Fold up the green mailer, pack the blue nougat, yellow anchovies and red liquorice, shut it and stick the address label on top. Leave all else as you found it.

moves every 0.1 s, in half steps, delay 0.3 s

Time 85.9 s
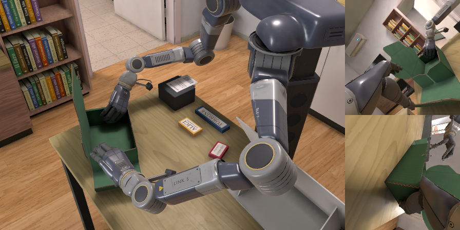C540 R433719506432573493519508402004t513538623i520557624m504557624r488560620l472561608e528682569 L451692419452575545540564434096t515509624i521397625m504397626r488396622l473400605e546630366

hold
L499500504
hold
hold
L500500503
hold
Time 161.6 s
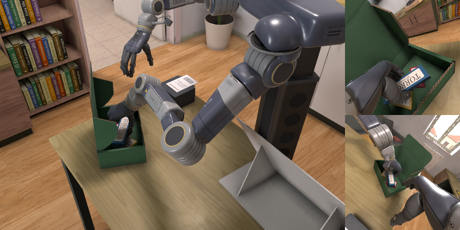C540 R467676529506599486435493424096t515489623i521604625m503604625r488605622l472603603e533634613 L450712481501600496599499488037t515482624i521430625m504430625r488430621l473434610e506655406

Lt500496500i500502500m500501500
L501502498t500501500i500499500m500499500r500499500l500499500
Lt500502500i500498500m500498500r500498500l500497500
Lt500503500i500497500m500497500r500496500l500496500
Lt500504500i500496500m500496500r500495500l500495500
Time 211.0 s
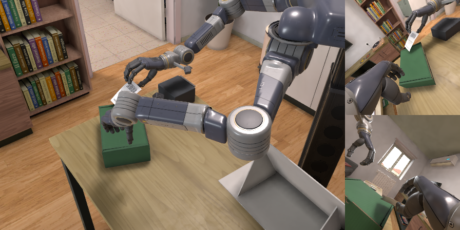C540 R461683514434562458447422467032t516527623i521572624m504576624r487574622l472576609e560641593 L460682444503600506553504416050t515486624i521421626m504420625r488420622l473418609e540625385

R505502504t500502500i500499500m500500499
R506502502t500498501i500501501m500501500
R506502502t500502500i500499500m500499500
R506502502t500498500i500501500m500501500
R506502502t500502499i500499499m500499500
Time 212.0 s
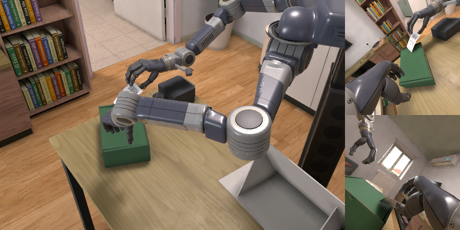C540 R462686515434562458447422467032t516527623i521572624m504576625r487574622l472576609e561642593 L460682444503600506553504416050t515486624i521421626m504420625r488420622l473418609e540625385

Rt500507499i500494499m500494500r500493500l500493500
R502498501t500505499i500495499m500495500r500494500l501494500
Rt500505499i500495499m500495499r500495500l501495500
Rr500496500l500496500
Rt500503500i500497500m500497500r500497500l500497500
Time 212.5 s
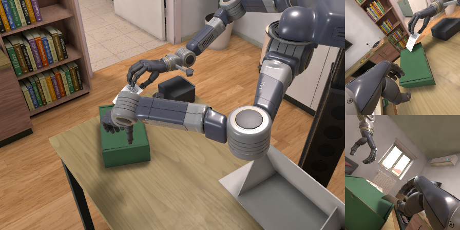C540 R463687515434562458447422467019t516534622i521566624m504570625r487569622l472571609e562642593 L460682444503600506553504416050t515486624i521421626m504420625r488420622l473418609e540625385

Rt500503500i500498500m500498500r500497500l500497500
R504498501i500497500m500497500
R504496501t500503499i500497500m500497500r500497500l500497500
R503496503t500503499i500497500m500497500r500497500l500497500
R503498503t500503499i500497500m500497500r500497500
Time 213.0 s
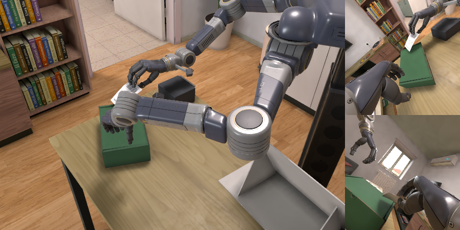C540 R463687515434562458447422467007t516540621i521560624m504564624r487562622l472564609e561642593 L460682444503600506553504416050t515486624i521421626m504420625r488420622l473418609e540625385

Rl500498500
Rt500502500m500498500r500498500l500498500
R502498481497508500500t500503500i500498499r500498500l500498500e500520487
R501500449496520502500i500497499m500498500
R501502420493526502500t500503499r500498500l500498500e505584437
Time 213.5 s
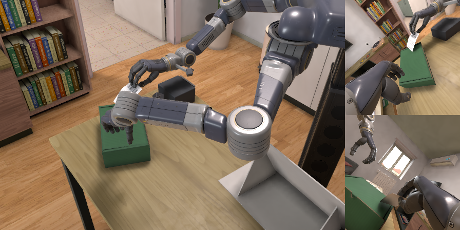C540 R463686515434562458447422467000t516543620i521556624m504560624r487558622l472560609e562642593 L460682444503600506553504416050t515486624i521421626m504420625r488420622l473418609e540625385

R500506412494530501500t500504499m500498500e491566417
R500506412494534501500i499496499r500498500e477544406 L496502515t500493500i500507500m500507500r500507500l500507500
R500506412494534501500m500498499l500499500e473530395 L482518550t500488500i500512500m500512500r500512500l500512500
R499510419494532501500t501504499i500495499l500499500e475520392 L471530580t500498500i500501500m500501500r500506500l500506500
R500514438496526502500t501505498m500498499r500499500e482512402 L466534591t500493499i500503499m500501499r500505500l500505500
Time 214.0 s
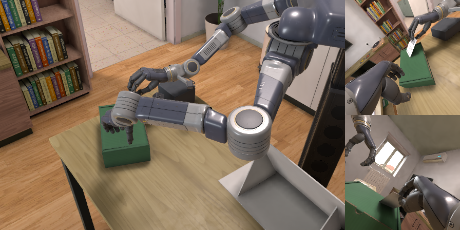C540 R462687501427560467443420481000t516544621i521556624m504558624r487555622l472557609e562656582 L460682444503600506553504416050t515486624i521421626m504420625r488420622l473418609e540625385

R504520457499516502500l500499500e492508428 L466534591t500496500i500503500m500504500
R511526480499508502500m500498500e501508462 L466534589t500496500m500505500
R514530499e506510484 L468532585t500498500i500503500m500504500
R516534506r500499500e508510494 L472532578499498502500t500496499i500503499
R515530504t500506498i499495498l500499500 L479530560t500499500i500501500m500501500
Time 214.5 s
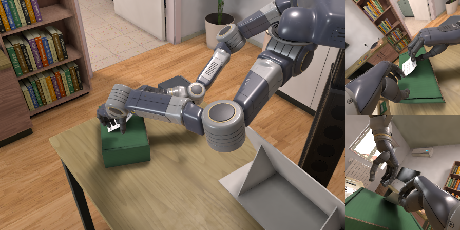C540 R461691482421559484440420499000t516544621i521555624m504558624r487554622l472556609e557661557 L452690463503600506553503415032t515476624i521430625m504428625r488431622l473429609e527628395

L491530529t500497500i500502500
Rr500497499 L501528506t500501500i500499500m500501500
L501526498502500501500t500501500
R502500501 L502522501
hold
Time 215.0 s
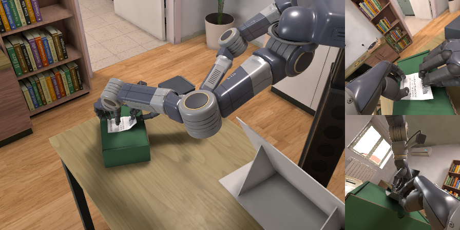C540 R464698482421559484441420500000t516544622i521555624m504557625r487554622l472555609e558664554 L445699480503600505554503416025t515472624i521433625m504432625r488432622l473430609e516632409

Rt501507497 L504514501t499502500i500499500
Lt500498500i500501500
Lt500493499i500504499m500502500
Lt500488498i500506499m500503500
Li500505499
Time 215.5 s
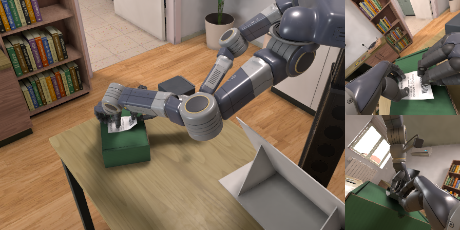C540 R464699482421559484440420500000t516544622i521555624m504557625r487553622l472555609e558664554 L445702480503600506554503416025t516473624i521432625m504433625r488432622l473430609e516634410

R499500502 Lt501494499
Lt500501500i500499500m500499501
R499500502 Lt500505501
Lt499507502i500497501m500498502
Rt501508497 Lt499507502i500497501
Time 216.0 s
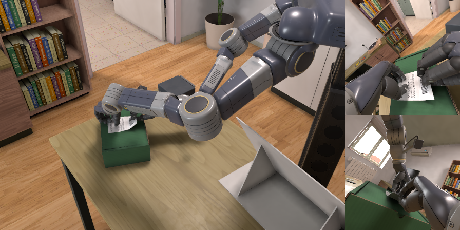C540 R464699482421559484440420500000t516544622i521555624m504557625r487553622l472555609e558664554 L445702481502600506554504416010t516462622i521438624m504436623r488432622l473430609e516635410

Rt500506498i500496499r501498499 Lt499507502m500498502
Rt500503499i500498500m500499500r500499500 Lt499507502
Rt500499500i500501500m500501500r500501500 Lt499507502
Rt500498500i500502500m500502500r500502500l500502500 L505512497i500498500m500497501
Rt500497500i500503500m500504500r500503500l500504500
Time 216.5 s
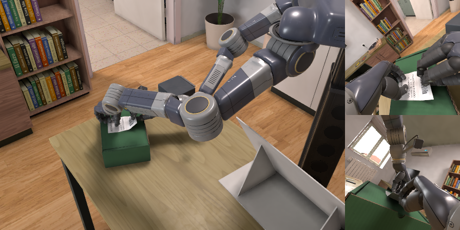C540 R464698482421559484440420500000t516544622i521555624m504557625r487554622l472555609e558664554 L445702481502600506554505416014t516465622i521435625m504436624r488432622l473430609e517635410

Rt499495500i500504500m500505500r500504500l500505500 Lt499508502
Rt499489501i500507500m500506500r501507499l500510500
Rt499486502i500507500m500505500r501507499
Rt499485503i500506501r500508499l500508500
Rt499488502r500505500
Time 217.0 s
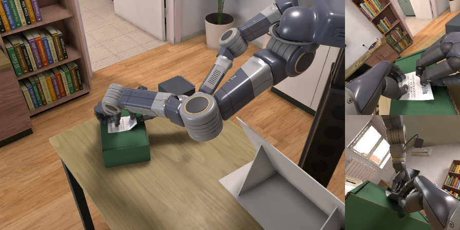C540 R464699482421559485440420500004t516541622i521558624m504561625r487557622l472558609e558664554 L445702481502600506554504416016t516465622i521433625m504435624r488432622l473430609e517635410

Rt499492501
hold
hold
Rt500497501
Rt500496501i500501500m500501500r500501500l501501500
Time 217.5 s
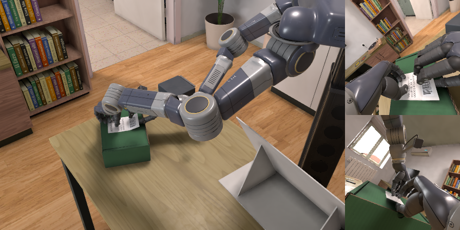C540 R464698482421559484440420500026t515524624i521566625m504566625r488567621l472569609e558664554 L445702481502600506554504416016t516465622i521433625m504435624r488432622l473430609e517635410

R512500505
R525500508t500497501l500501500
R536500506 L505514497
R536498506
R533498507t499498500
R532500505t500499500
R519498505t501502499
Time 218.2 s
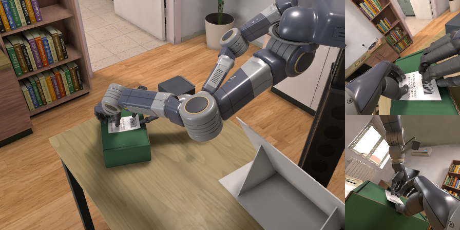C540 R468698484421559485441420500027t515524625i521567625m504567625r488567622l472570609e560666557 L445702481502600506554504416016t517466622i521433625m504435624r488432622l473430609e517635410

Rt501503499
R502498501
Rt500502500e496494502
hold
hold
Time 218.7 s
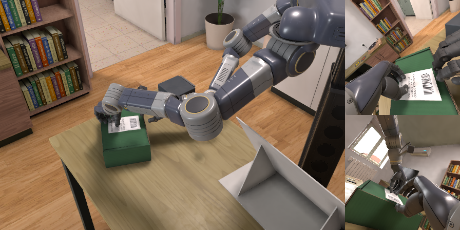C540 R474698485421559485440420500027t515525624i521567625m504567625r488567622l472570609e564668561 L445702481502600506554504416016t517466622i521433625m504435624r488432622l473430609e517635410

hold
hold
R492484535501486496500t500493500i500507500m500507500r500507500l500507500 L507498498
R487466569504474493500t500488500i500512500m500513500r500511500l500512500e511474603 L513484497t498509502i500498501m500496502r500499500l500499500e500482490
R487456585505470491500i500511500r500511500e513456617 L532482505t499510501i500496500m500495501r500497500l500496500
R491454583503468490500 L552490512t500507500i500495500m500495500r500496500
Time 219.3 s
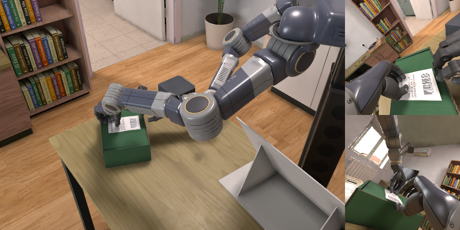C540 R474698485421559484440420500025t515526624i521567625m504567625r488567622l472570609e563667561 L445702481502600506554504416016t517466622i521433625m504435624r488432622l473430609e517635410

R491456580503468490500 L541510507l500497500
R490458578505470491500 L516524503
R488460571505472491500 L503520500l500499500
R488464565505474491500
R489476551504480493500 L502504501t500501500i500499500m500499500r500499500l500499500
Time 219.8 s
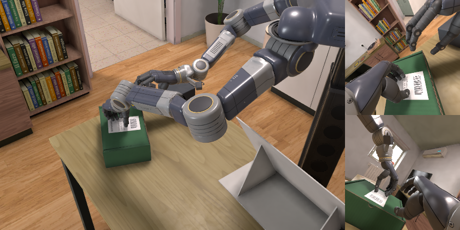C540 R471688504432566467437425480049t515515624i521579625m504580625r488580622l472581609e567657588 L452701482502600506554504416035t515478624i521428625m504428625r488428622l473426609e519632405

R497492526 L503490500t500501501l500499500
L520482504t500505501i500496500m500495501r500496500l500496500
L554484510t500504500e512472476
L559502513t500502500m500497500e511480480
L533520507e505508497
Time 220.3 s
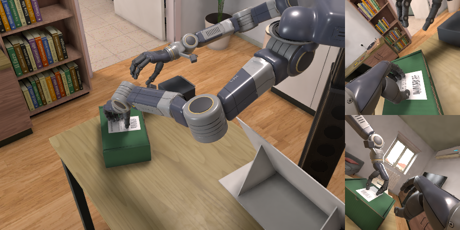C540 R468681519444571457437430465050t515514624i521579625m504580625r488580622l472582609e577659595 L453702482503600505554503416038t515480624i521427625m504427625r488427622l473425609e519632405

L507524504
L499514502
R500500500
L501512498500500500500t500498500
hold
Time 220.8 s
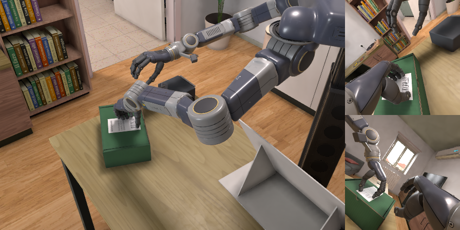C540 R469680518444571457438430465050t515514624i521579625m504580625r488580622l472582609e577659595 L461702484502600506554504416046t515484624i521424625m504423625r487423622l473421609e521630402

hold
Lt500497500m500501500
hold
hold
R501500498
Lm499501501
Lt500496500
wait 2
L501496498
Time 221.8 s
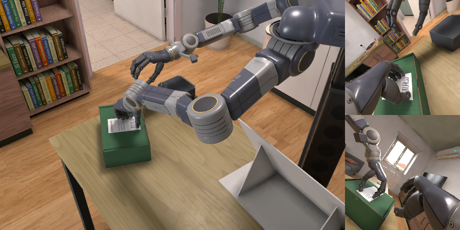C540 R469681518444571457437430465050t515514624i521579625m504580625r488580622l472582609e577659594 L461702484503600505554503416046t515484624i521424625m504424625r487423622l473421609e521630402

L497484497t501495500
L467482493t500499500
L437488485t500502500m501500499
L423496483e471516541
L426500483
L454512490
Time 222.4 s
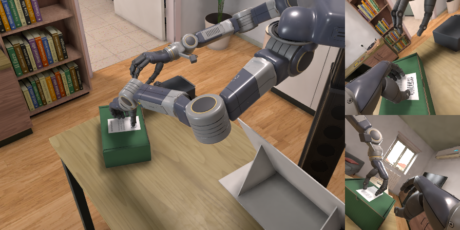C540 R468681518444571457437430465050t515514624i521579625m504580625r488580622l472582609e577659595 L456700482503600506554503416042t515480624i521424625m503424626r487423622l473421609e521630402

L487524497
L503518500
hold
hold
hold
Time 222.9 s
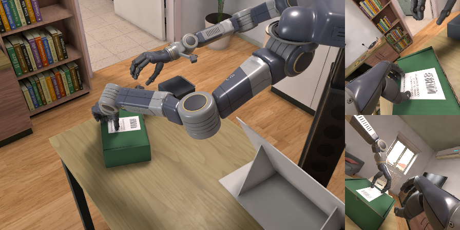C540 R469681518444571457437430465050t515514624i521579625m504580625r488580622l472582609e576659595 L443702480503600506554503416044t515483624i521424625m504424625r487423622l473421609e516634410

L503496500t500510500i500492500m500491500r500492499l500494500
L506478492t500511500
L518460463t500510500
L534452430t500502500r500498500l500497500e540474439
L541452412e549474434
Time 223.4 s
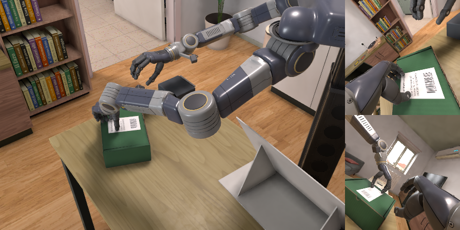C540 R469681518444571457437430465050t515514624i521579625m504580625r488580622l472582609e577659595 L444701479503600505554502416052t515487624i521419625m504420625r487419622l473418609e516634411

L540454411t500498500e555480439
L538456412e553484448
L537458414e558484452
L539458415e556484458
L538458420e549484465
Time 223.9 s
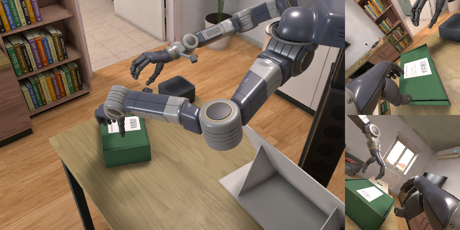C540 R469681518444571457437430465050t515514624i521579625m504580625r488580622l472582609e576659595 L452689459502600506554504416061t515491624i521416625m504415625r487415621l473413609e527628395

L524474449
hold
L502498501
hold
hold
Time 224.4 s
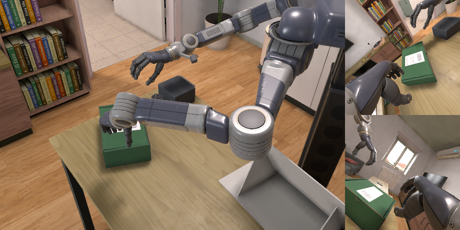C540 R469681518444571457437430465050t515514624i521579625m504580625r488580622l472582609e576659595 L459681440502600506554504416060t515491624i521416625m504415625r487415621l473413609e541624385

hold
hold
hold
hold
hold
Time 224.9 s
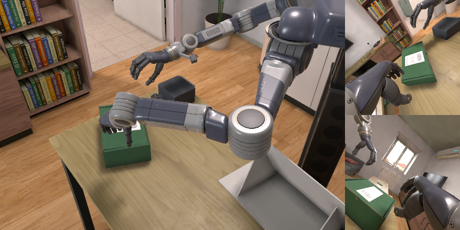C540 R469681518444571457437430465050t515514624i521579625m504580625r488580622l472582609e577659595 L459681441503600506554503416060t515491624i521416625m504415625r487415621l473413609e541624385

hold
hold
hold
hold
hold
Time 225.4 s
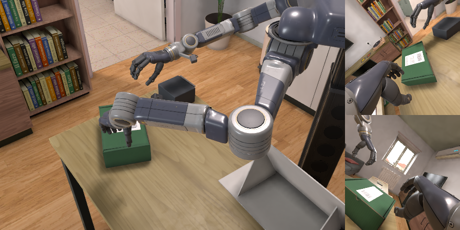C540 R469681518444571457437430465050t515514624i521579625m504580625r488580622l472582609e576659595 L459681441503600506554503416060t515491624i521416625m504415625r487415621l473413609e541624385

hold
